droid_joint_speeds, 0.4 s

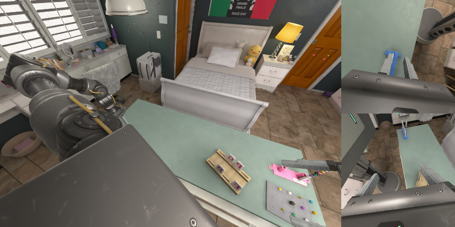R joints 81 43 -54 133 -65 29 -101, 349 -83 486, -27 72 -64, 91 41 8, 110. L joints 63 104 -108 97 -39 22 -164, 201 629 173, 14 -33 -93, -92 -40 0, 30. Torso joints 901. Base. Camera 104 60 797, 46 51 -72, 74 -67 0

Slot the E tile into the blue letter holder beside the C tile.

done
